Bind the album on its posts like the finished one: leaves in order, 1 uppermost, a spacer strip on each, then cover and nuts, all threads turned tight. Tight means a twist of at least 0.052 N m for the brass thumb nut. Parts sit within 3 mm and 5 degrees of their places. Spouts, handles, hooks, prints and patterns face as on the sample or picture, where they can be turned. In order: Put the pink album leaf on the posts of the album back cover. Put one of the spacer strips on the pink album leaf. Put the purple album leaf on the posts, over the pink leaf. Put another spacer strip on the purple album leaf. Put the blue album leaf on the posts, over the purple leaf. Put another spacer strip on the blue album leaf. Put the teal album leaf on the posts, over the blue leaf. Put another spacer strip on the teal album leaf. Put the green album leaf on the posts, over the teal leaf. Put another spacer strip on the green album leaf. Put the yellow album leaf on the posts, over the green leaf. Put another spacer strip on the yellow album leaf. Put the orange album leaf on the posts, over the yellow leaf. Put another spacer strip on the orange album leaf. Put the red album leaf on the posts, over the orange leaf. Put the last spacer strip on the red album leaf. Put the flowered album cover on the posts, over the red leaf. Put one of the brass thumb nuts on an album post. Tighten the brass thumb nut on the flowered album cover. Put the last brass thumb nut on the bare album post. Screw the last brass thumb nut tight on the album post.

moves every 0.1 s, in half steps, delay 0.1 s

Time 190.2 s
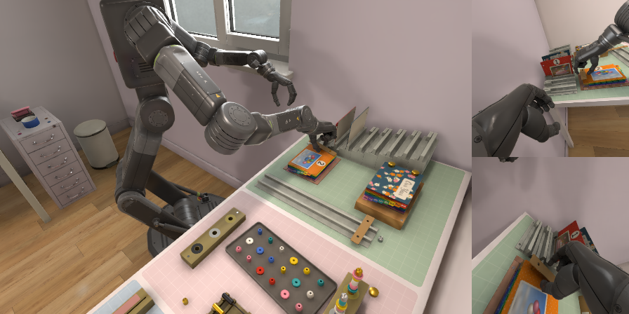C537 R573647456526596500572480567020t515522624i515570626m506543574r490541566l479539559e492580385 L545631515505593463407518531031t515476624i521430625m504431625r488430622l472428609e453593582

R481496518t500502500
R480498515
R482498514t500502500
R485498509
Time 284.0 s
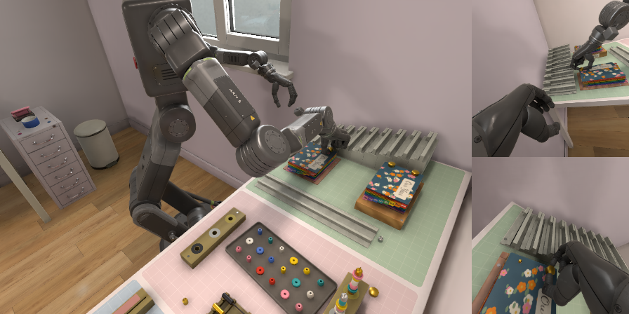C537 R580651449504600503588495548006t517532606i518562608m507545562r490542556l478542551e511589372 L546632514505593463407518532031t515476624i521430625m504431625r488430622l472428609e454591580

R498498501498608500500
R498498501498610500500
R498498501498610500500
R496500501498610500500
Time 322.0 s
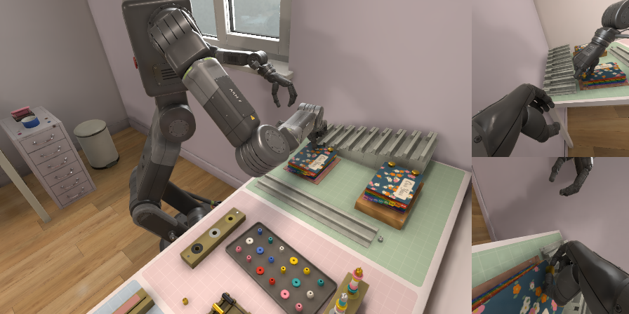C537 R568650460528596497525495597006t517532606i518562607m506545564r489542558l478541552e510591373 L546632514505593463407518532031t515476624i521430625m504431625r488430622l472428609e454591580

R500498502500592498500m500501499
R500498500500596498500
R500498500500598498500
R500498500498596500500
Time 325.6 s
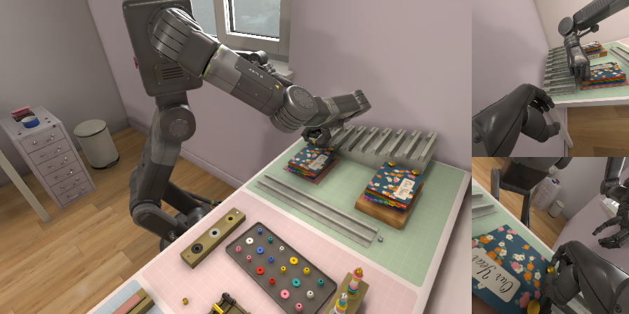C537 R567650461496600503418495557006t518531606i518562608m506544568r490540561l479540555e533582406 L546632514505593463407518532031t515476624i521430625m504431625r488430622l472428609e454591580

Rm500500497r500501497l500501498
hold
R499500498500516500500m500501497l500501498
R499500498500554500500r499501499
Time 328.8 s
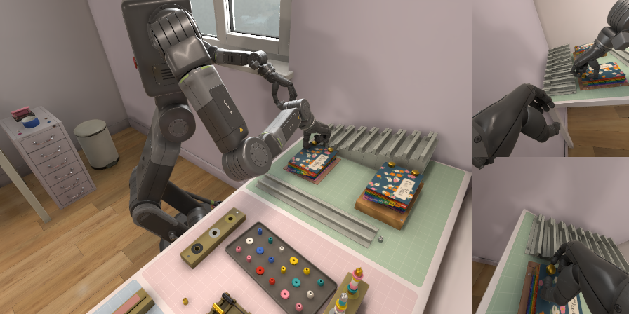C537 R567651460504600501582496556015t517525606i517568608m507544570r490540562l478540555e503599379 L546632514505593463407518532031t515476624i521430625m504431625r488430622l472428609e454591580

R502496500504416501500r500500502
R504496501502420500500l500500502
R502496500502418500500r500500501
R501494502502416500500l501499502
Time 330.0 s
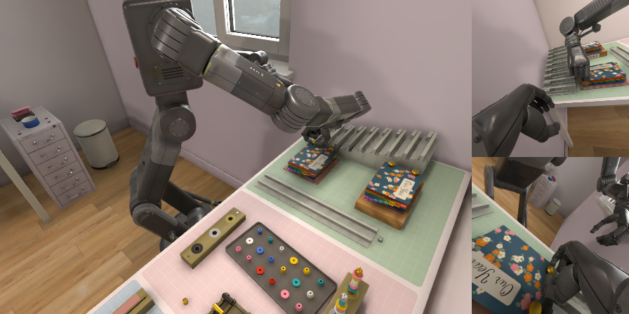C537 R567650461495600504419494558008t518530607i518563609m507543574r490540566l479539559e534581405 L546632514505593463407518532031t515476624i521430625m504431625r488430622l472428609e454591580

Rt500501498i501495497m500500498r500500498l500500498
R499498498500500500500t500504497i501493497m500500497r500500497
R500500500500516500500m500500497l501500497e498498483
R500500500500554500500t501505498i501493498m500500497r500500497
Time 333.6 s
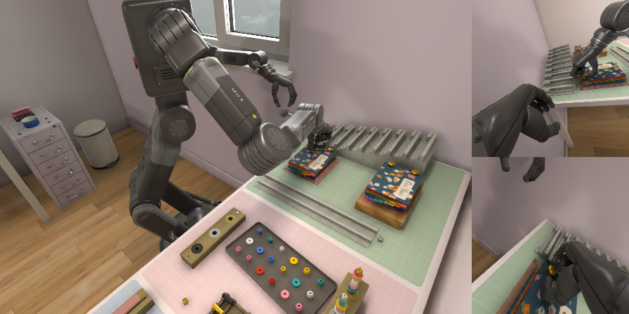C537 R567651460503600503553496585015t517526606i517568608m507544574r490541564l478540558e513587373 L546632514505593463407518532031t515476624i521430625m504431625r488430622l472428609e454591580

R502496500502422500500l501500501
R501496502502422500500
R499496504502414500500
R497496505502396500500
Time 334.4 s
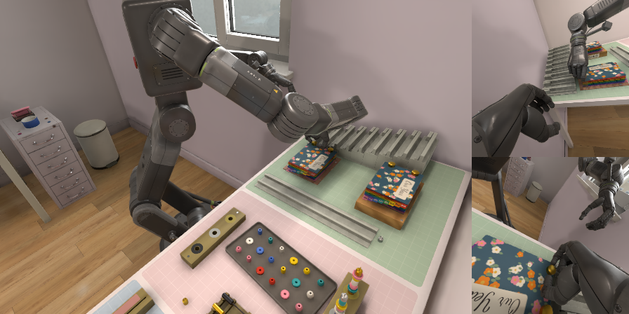C537 R567650461497600505434494575010t517529606i517565608m507544574r490541566l479539560e532581397 L546632514505593463407518532031t515476624i521430625m504431625r488430622l472428609e454591580

hold
Rt500499499i500499499
Rt500501498i501497497m500500498r500500498l500500498
R499500498500500500500t500504498i501495497m500500497r500500497
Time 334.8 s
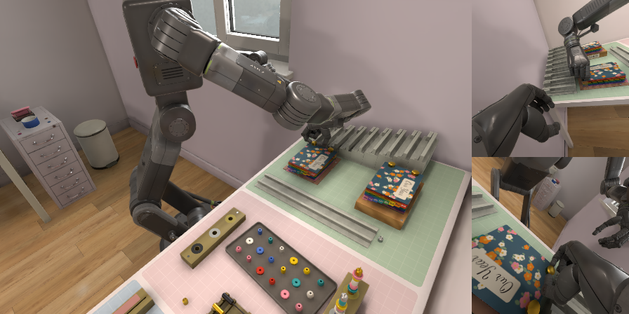C537 R567650461496600503418495557008t517530606i518562608m507544574r490541566l479539560e534579405 L545632514505593463407518532031t515476624i521430625m504431625r488430622l472428609e454591580

Rm500500497l501500497
R499498498500510500500t501505499i501494498m500500497r500500497e501496488
R499500498500546500500i501493498m500500497r500500497l501500498
R501500496500584500500m500500497l500500498
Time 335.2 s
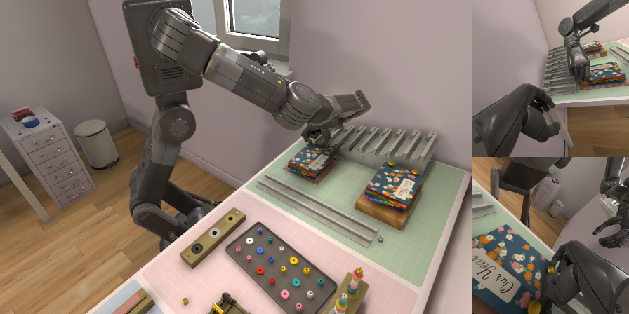C537 R567650461496600503419495558006t517531606i518562607m507544570r490541563l479539557e534579404 L546632514505593463407518532031t515476624i521430625m504431625r488430622l472428609e454591580

R500500494500612500500m500500497r500500497l500500498
R500498494500618498500m500500497l500500498e443506384
R499498496502606499500
R499500496502590499500m500500497r500501497l500501498
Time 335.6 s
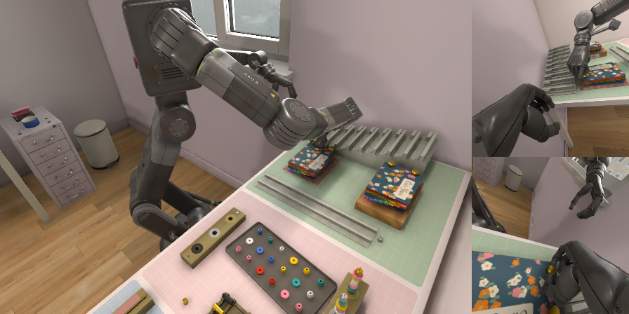C537 R567650461499600504472496596006t518532606i518562608m507544566r490540559l479539554e526582385 L545632514505593463407518532031t515476624i521430625m504431625r488430622l472428609e454591580

R497500495500580500500
R497500497500576500500e468506463
R497500497502574499500t500504498m500501499r499501499l500501499
R496500499502572499500
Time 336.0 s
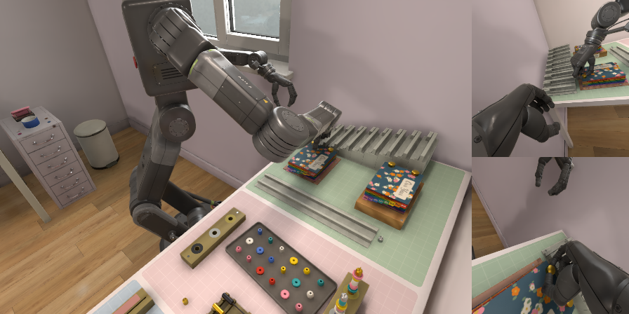C537 R568650460501600504530496595006t518532606i518562608m507544563r490541557l479540552e520581374 L546632514505593463407518532031t515476624i521430625m504431625r488430622l472428609e454591580

R496498499500576500500
R496500499500588500500
R496500499500602498500
R497498497499614498500
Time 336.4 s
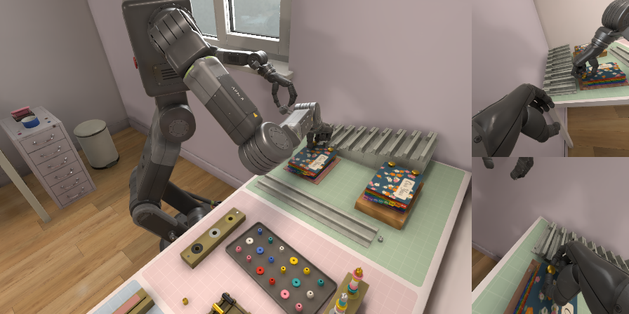C537 R567651460503600503574496567006t518532606i518562608m507545563r490542556l478541551e511590374 L546632514505593463407518532031t515476624i521430625m504431625r488430622l472428609e454591580

R499498498498624500500
R498498500498630500500
R498498500499628498500
R496500499498622500500e491532642
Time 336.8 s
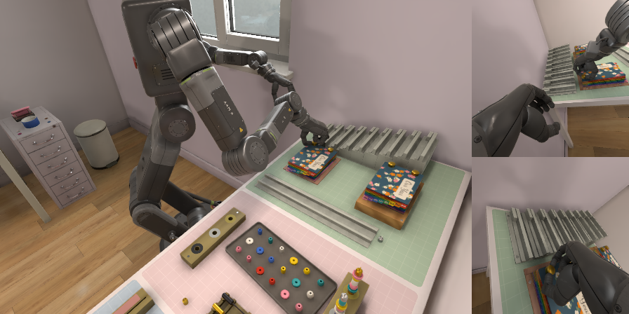C537 R567650460504600500600496491006t518531606i518561608m507545563r490542556l478541551e500607393 L545632514505593463407518532031t515476624i521430625m504431625r488430622l472428609e454591580

R496498499498610500500t500504498i501494497r500501499
R498498500496576501500t500501499i500498499
Rt500499500i500501500r500499500
R499498496500474500500i500501500r500499500
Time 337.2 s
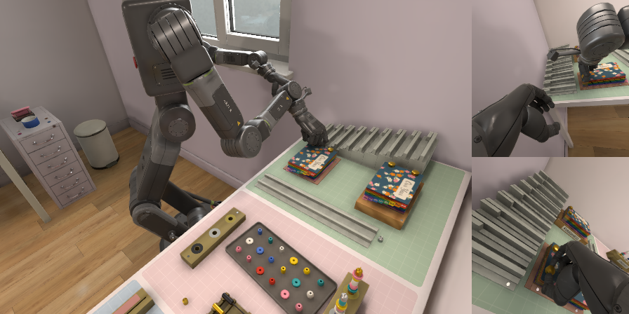C537 R567650460504600496569495427007t518531606i518562608m507545563r490543556l478541551e499611418 L546632514505593463407518532031t515476624i521430625m504431625r488430622l472428609e454591580

R501498496500426500500t500498500i500502500
R499500496500392500500t500497500e500486370
R501500496500378500500t499495501i499505500m500500501r500500501l500500501
R499500498502372500500t499495501m500499505r500499502l500500503
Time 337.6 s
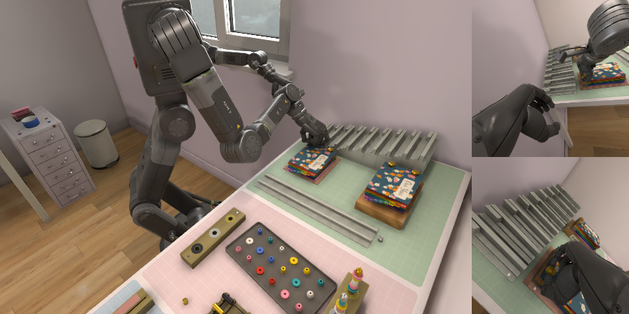C537 R567650460505600497591494459010t518529606i518564608m507545563r490542556l478541551e499611405 L545632514505593463407518532031t515476624i521430625m504431625r488430622l472428609e454591580

R500498500502370500500t500498500m500499506r500499505l500499503e534428366
R500496502502378500500t500500499m500500506l501498505
R500496502502386500500t500501499m500500506
R498498501504398501500m499499505r500500502l500500503
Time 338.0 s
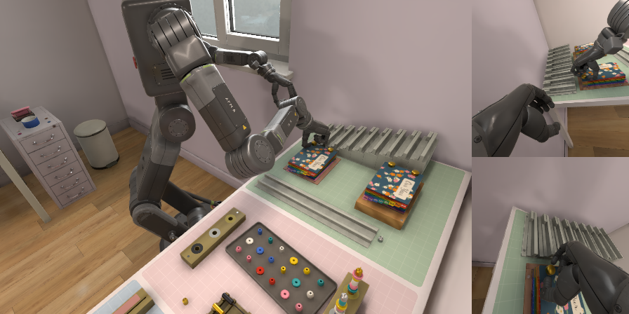C537 R567651460505600501590495543016t517525607i517568608m507544569r490540561l478540555e505598380 L545632514505593463407518532031t515476624i521430625m504431625r488430622l472428609e454591580

R500496498504414501500i500500499r500500502l500500502
R502496499502426500500r500500502
R502496500502430500500m500500501r500500502l501500501
R501496502502428500500r500500502l501500501
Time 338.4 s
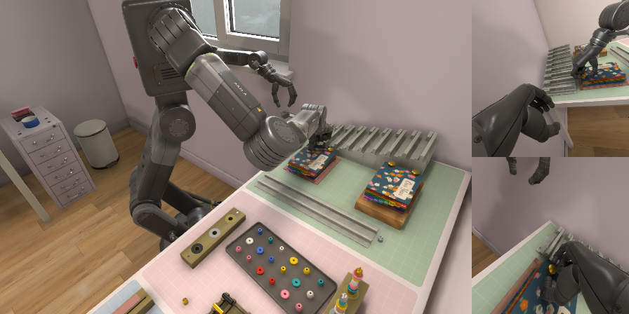C537 R567651460503600504548496588015t517526606i517568608m506543574r490540563l478539558e517583372 L546632514505593463407518532031t515476624i521430625m504431625r488430622l472428609e454591580

R502496500502426500500r500500502
R499496504502426500500
R497496503502414500500r500500501
R497496503500394500500
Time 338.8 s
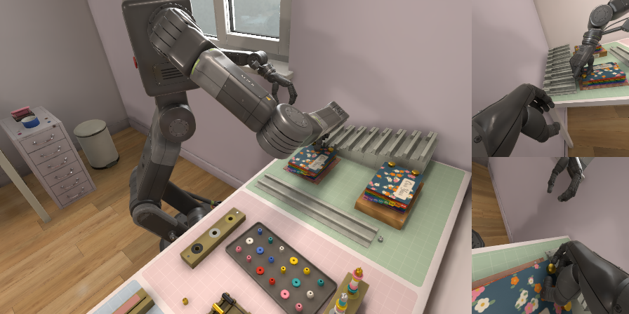C537 R568651460500600505500495600015t517526606i517568607m506543574r490540565l479539559e523580378 L546632514505593463407518532031t515476624i521430625m504431625r488430622l472428609e454591580

R497496503500382500500t500505500i500495500
R497496505500384500500
R495496503500412500500
R496496501500452500500i500495500
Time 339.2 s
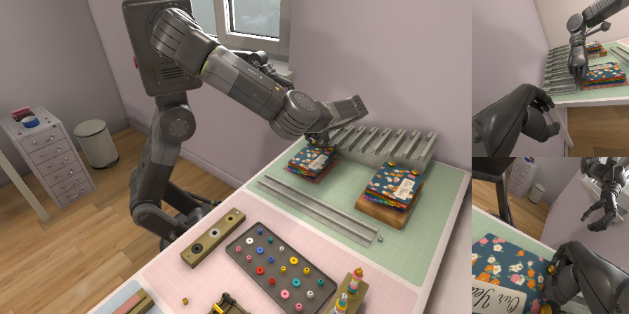C537 R567651461496600504432494573010t517529606i517565608m506543574r490540566l479539559e533580398 L546632514505593463407518532031t515476624i521430625m504431625r488430622l472428609e454591580

Rt500498500i500499500
R499498496498498500500t500499499i500498499m500500499r500500499
Rt500503498i501496497m500500497r500500497l500500497
Rt500504498i501495497m500500497l501500497
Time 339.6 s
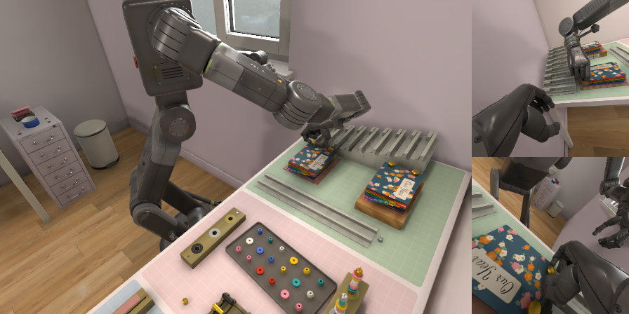C537 R567650461495600504418494557009t517529606i518563608m506543574r490540566l479539559e535579405 L545632514505593463407518532031t515476624i521430625m504431625r488430622l472428609e454591580

R500500500500504500500m500500497r500500497
R500500500500534500500t501504499i501494498m500500497r500500497l501501498
R499500498500574500500m500500497l500500498e472510415
R497500495500606500500t500504499m500500497r500500497l500500498
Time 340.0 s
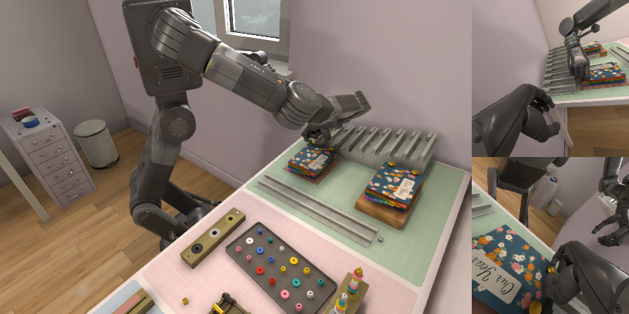C537 R567651461496600503423495563006t518531605i518562607m506543570r490540562l479540556e534579403 L546632514505593463407518532031t515476624i521430625m504431625r488430622l472428609e454591580

R499500496500618500500m500500497l500500498
R499498496500608500500m500500497r500501497l500501498
R499498496502590499500
R499500498500580498500m500501498r500501498l500501498
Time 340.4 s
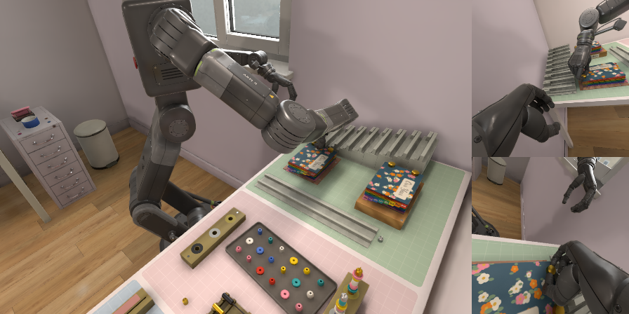C537 R567651461499600504485496599005t517532606i518562607m506543566r490540559l479540553e525581381 L545632514505593463407518532031t515476624i521430625m504431625r488430622l472428609e454591580

R499500498500576498500
R497500497502572499500
R497500497502568500500m500501498r499501499l500501499
R496500499502570500500e455548499
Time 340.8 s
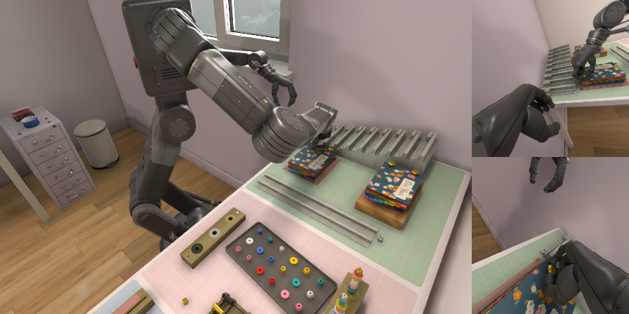C537 R567651460502600504537495593006t518532606i518562607m506544564r490541557l478541552e520580373 L546632514505593463407518532031t515476624i521430625m504431625r488430622l472428609e454591580

R496500499500580500500
R498500500500596500500
R499498498498608500500r500501499
R499498498499620498500
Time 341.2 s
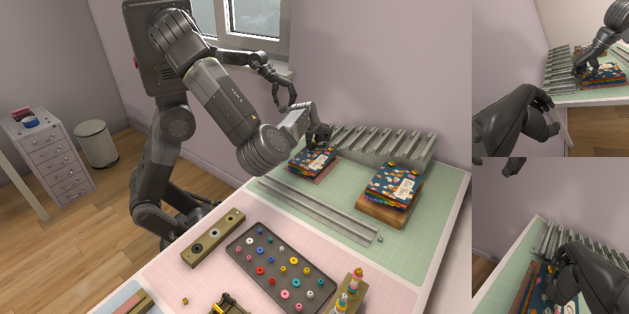C537 R567651460503600503580495560006t517532606i518562607m506545562r490542556l478542551e510592375 L546632514505593463407518532031t515476624i521430625m504431625r488430622l472428609e454591580

R499500498499626498500e458580617
R498500500498626500500
R498500500498624500500
R498500500498616501500e498524638
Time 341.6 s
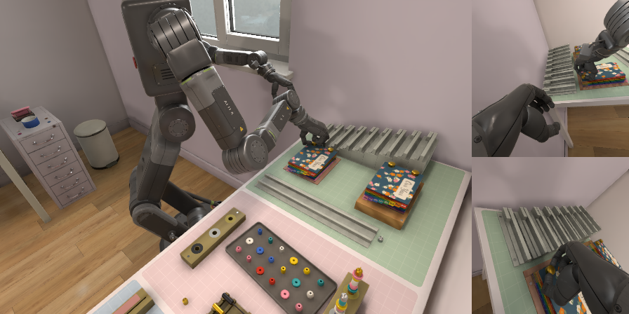C537 R567650460505600500598495480007t518531606i518562607m506545562r490543555l478542551e500608396 L545632514505593463407518532031t515476624i521430625m504431625r488430622l472428609e454591580

R498498500498596501500t500502499i500497499
R498498500498556501500t500501500i500499500
R499500498500504500500t500499500i500501500
R499500496500448500500t500498500i500501500
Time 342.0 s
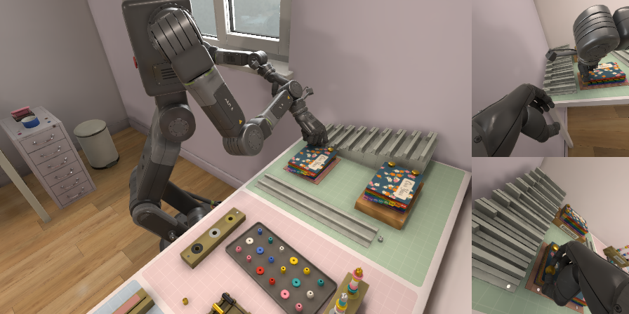C537 R567650460503600496566495425007t517531606i518562608m506545562r490543555l478542551e500611418 L546632514505593462407518532031t515476624i521430625m504431625r488430622l472428609e454591580

R500500494500406500500t500497500i500502500e499490388
R501500496500382500500t500497500i500503500
R500500498500372500500t500496500i500504500
R498498501502370500500e529436363
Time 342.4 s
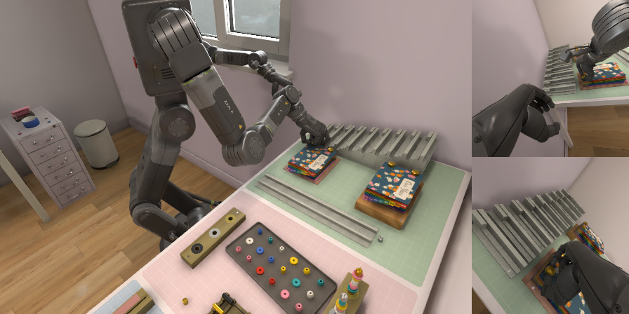C537 R567651460505600498595494469011t518528606i518565608m506545562r490543555l478542551e500609400 L545632514505593463407518532031t515476624i521430625m504431625r488430622l472428609e454591580

R498498501501374502500m500499502r500499502l500499501
R498496501501380502500t499500500m500499506
R497496503502390500500i499500500m500500507r500498506l500499504
R500496502504406501500m500500506r500499504l501498506
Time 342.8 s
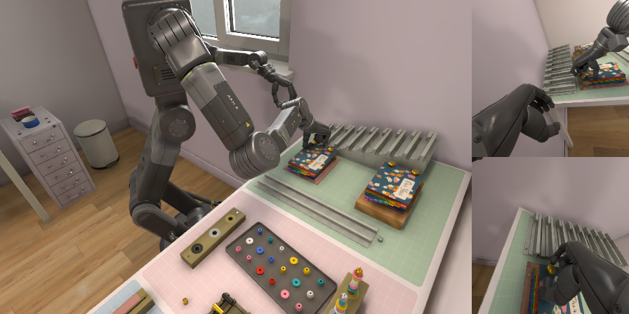C537 R567651460504600501586496551015t518525606i518567608m506544565r490542557l478541552e508595377 L545632514505593463407518532031t515476624i521430625m504431625r488430622l472428609e454591580

R500496500504422501500m500500506
R500496500504430501500r500500505l500500503
R500496500502430500500l500500502
R502496500502430500500m500500501
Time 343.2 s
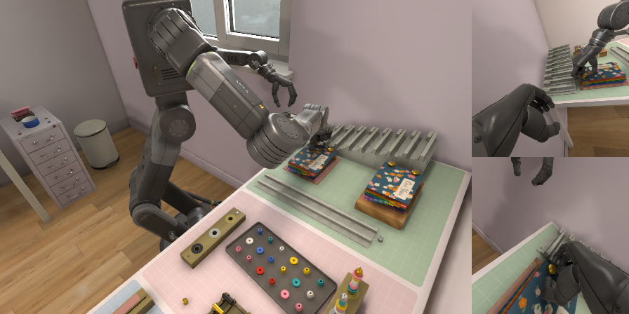C537 R567651460502600504544496590015t517526606i517567608m506544573r490540562l478540557e518581372 L546632514505593463407518532031t515476624i521430625m504431625r488430622l472428609e454591580

R500496502502428500500
R499496504502426500500r500500501l501500501
R497496505500414500500m500500501
R497496505500396498500i500499500
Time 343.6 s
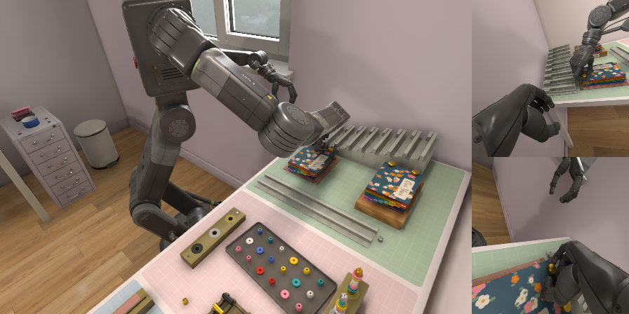C537 R568651460499600505497495600015t517526606i517568608m506544574r490540566l478539559e524579378 L546632514505593463407518532031t515476624i521430625m504431625r488430622l472428609e454591580

R497496503502386500500t501505500i501495500
R497496503502386500500
R498496501500416500500i500495500
R498498500498456500500t500502500i500500499
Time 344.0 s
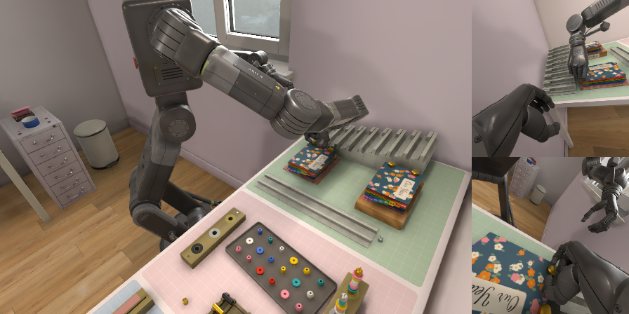C537 R567651461496600505430494571010t518529606i518564608m506544574r490540566l479540559e533579398 L546632514505593463407518532031t515476624i521430625m504431625r488430622l472428609e454591580

R499498498t499498499i500499499
Rt500500499i501496498m500500498r500500499l500500499
Rt500503498i501494498m500500497r500500497l500500497
R499500498500510500500i501494498m500500497e501496490
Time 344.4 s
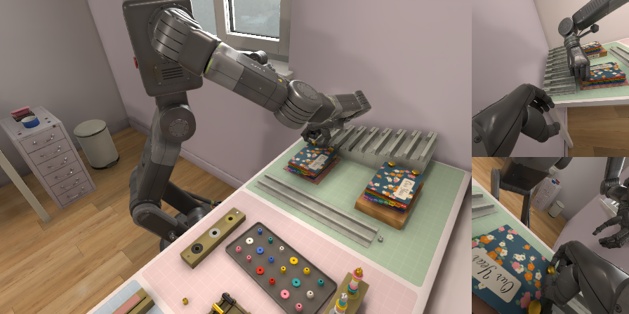C537 R567650461495600503418494557009t517529606i518563607m506544574r490540566l479540559e535578405 L546632514505593463407518532031t515476624i521430625m504431625r488430622l472428609e454591580

R500500498500546500500t500505499i501494498m500500497r500500497l501501497e487502447
R501500496499584498500i501494498m500500497r500500497
R500500494500612498500m500500497l501501498
R500498494500618498500i501493498m500500497r500500497l500500498
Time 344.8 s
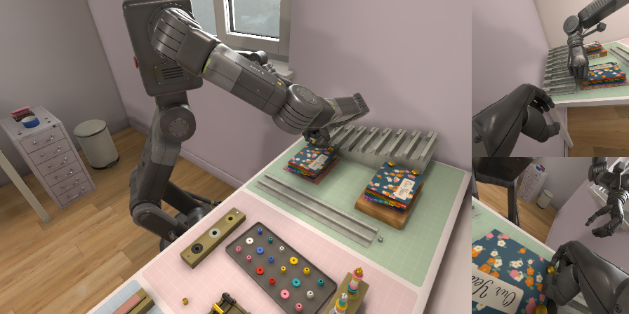C537 R567651461497600503437495577006t518531606i518561607m506544570r490540562l479540556e532579395 L546632514505593462407518532031t515476624i521430625m504431625r488430622l472428609e454591580

R500498494502606500500m500500497l500500498e455494410
R499500496502588500500i501493497m500500497r500501497l500500498
R499500496502578500500
R499500496500572498500m500500497r500501498l500501498e472504464
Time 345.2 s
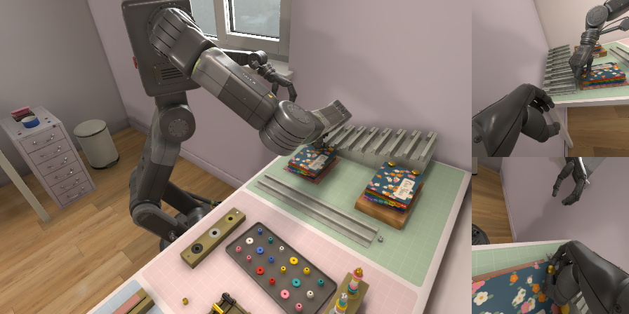C537 R567651461500600504504496600006t517532606i518562608m506544566r490540559l479541553e524578377 L545632514505593463407518532031t515476624i521430625m504431625r488430622l472428609e454590580

R497500497500568498500
R497500497500568498500
R497500497502570500500m500501499r500501499
R497500497500580500500
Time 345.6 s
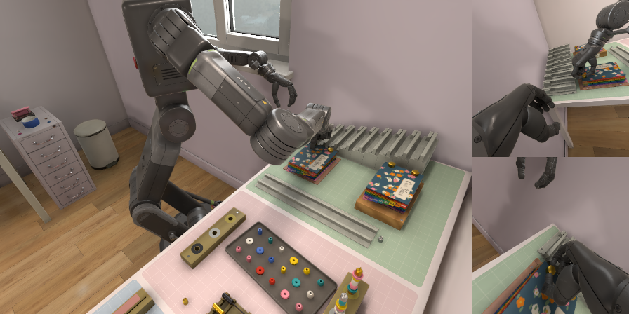C537 R567651460503600504550495587006t518532606i518562608m506544563r490541557l478542551e518581372 L546632514505593463407518532031t515476624i521430625m504431625r488430622l472428609e454591580

R497500497500596500500
R497500497499610498500
R497498497499618498500
R497498497499624498500
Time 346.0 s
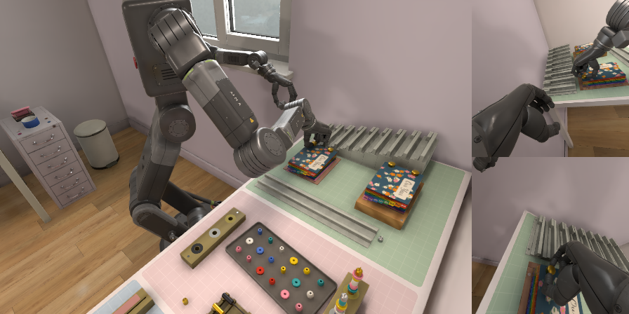C537 R567651460504600502591496541006t518532606i518562608m506545562r490542556l478542551e508595378 L546632514505593463407518532031t515476624i521430625m504431625r488430622l472428609e454591580

R499500498499628498500e474564634
R497500497498626500500
R496498499498618500500
R496498499498592500500t500502499i500497499
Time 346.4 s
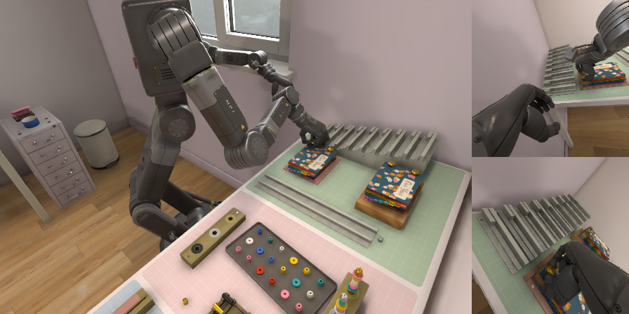C537 R567651460505600498591495459006t518531606i518561608m506545562r490542556l478542551e502609402 L545632514505593463407518532031t515476624i521430625m504431625r488430622l472428609e454591580

R498498500498552500500t500501500i500500501
R499500498500498500500t500499500i500501500e505498495
R499500496500442500500t500498500i500501499e501494430
R500500494500402500500t500497500i500502499
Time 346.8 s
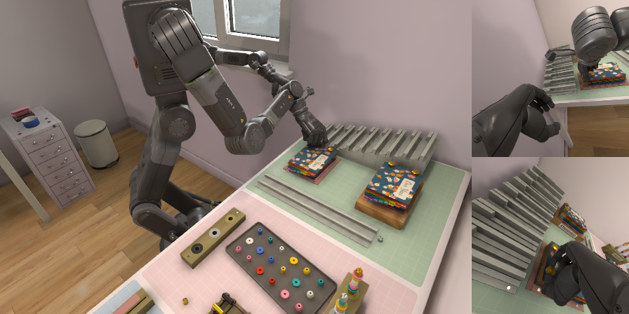C537 R567650460504600496568495427008t518531607i518563609m506545562r490542556l478542551e501610416 L546632514505593462407518532031t515476624i521430625m504431625r488430622l472428609e454591580

R501498496500382500500t500497501i500503500
R500498498500374500500t499495500i499505500m500499504r500499503l500499501e517452360
R500498500502370500500t499497499m500499506l501498505
R500498500502374500500t499499499m500500507r500497504l500499504
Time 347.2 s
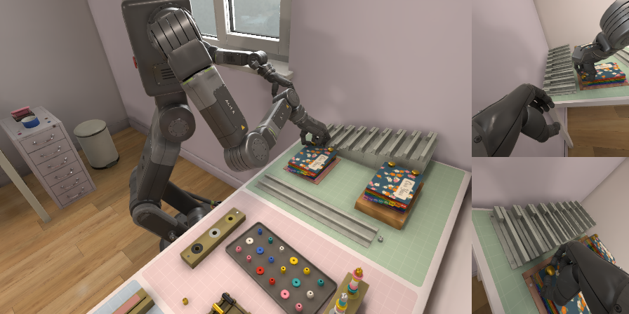C537 R567651460505600499600495492013t518527607i518566608m506544563r490542557l478541551e503605392 L545632514505593463407518532031t515476624i521430625m504431625r488430622l472428609e454591580

R498496501502382500500m500500506r500499506l500499503
R498496501502394500500m500500505l500500502
R500494502504410501500m500500504
R502494500504424501500r500500502l500500502
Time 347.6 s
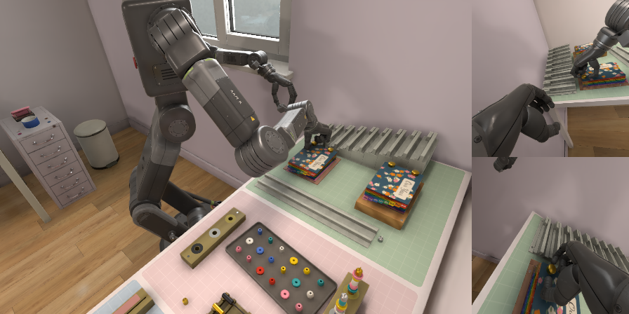C537 R567651460504600502574496567015t517526606i517568608m506544572r490540564l478540556e512589374 L546632514505593463407518532031t515476624i521430625m504431625r488430622l472428609e454591580

R502496500502432500500m500500501
R502496500502434500500l500500502
R501496502502432500500l501499502
R501496504502430500500
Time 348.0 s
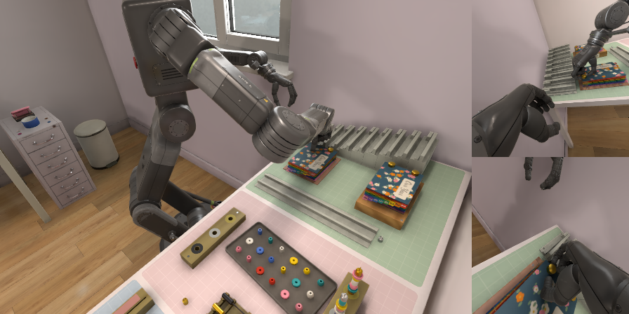C537 R567651460501600504533496594015t517526606i517568608m506544574r490540566l478540558e521578373 L546632514505593463407518532031t515476624i521430625m504431625r488430622l472428609e454591580

R497496503502430500500
R497496503502418500500
R497496503502398499500
R497496503502388499500t501505500i501495500
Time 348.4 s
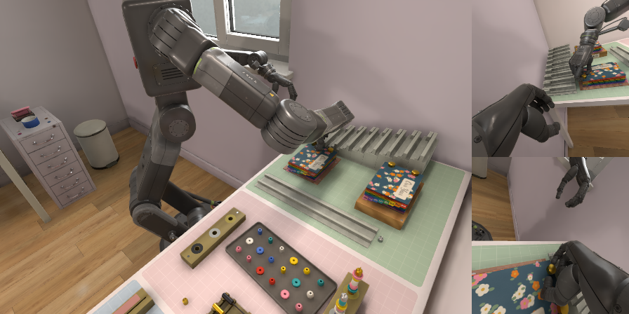C537 R568651460499600505483495598015t517526606i517568608m506544574r490540566l479539560e526579381 L546632514505593463407518532031t515476624i521430625m504431625r488430622l472428609e454591580

R497496503500386500500e551486622
R497496503498410500500i500495500
R498496501498452500500t500502500i500496500
hold
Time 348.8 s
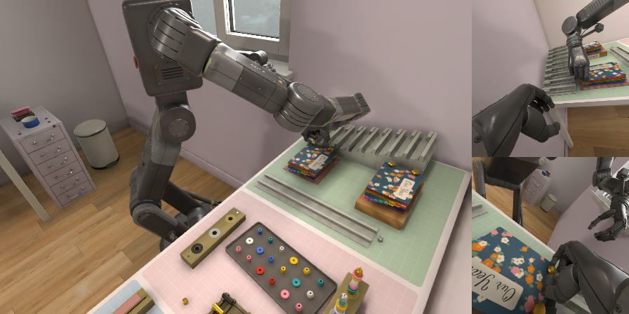C537 R567651461496600504422494562009t518530606i518564608m506544574r490540566l479539560e535577402 L546632514505593463407518532031t515476624i521430625m504431625r488430622l472428609e454590580

Rt499498499i500498499
Rt500501499i501497498m500500498r500501498l500501498
Rt500504498i501495497m500500497r500500497l501500497
Rm500500497l501500497
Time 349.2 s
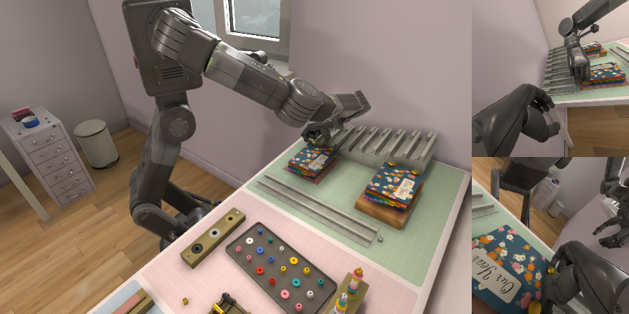C537 R567651461495600503418494557008t517529606i518562608m506544573r490540565l479539559e536577405 L545632514505593463407518532031t515476624i521430625m504431625r488430622l472428609e454591580

R500498498500522500500t501505499i501493498m500500497r500500497l501500497
R500498498500562500500m500500497r500500497
R499498496500598498500m500500497l500500498e462510389
R500500494500616498500t500505498m500500497r499500497l500500498
